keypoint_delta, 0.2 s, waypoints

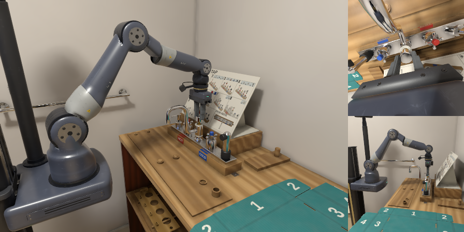R 116 339 950, 0 100 0, -50 0 87, 32. Base. Camera 510, 0 34 94, 100 1 0

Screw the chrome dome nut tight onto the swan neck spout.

R500506499484500530516500474 B500500500
